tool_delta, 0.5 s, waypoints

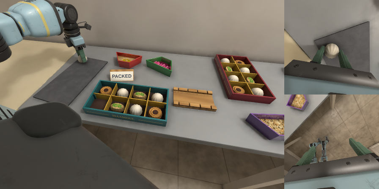R 436 131 -62, 0 100 1, 81 0 -58, 110. L -320 372 607, -2 100 1, 63 2 -78, 45. Base. Camera 405, 0 74 67, 100 0 0

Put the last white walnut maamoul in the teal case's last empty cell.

R500500500 L492540443500500501499 B500500500
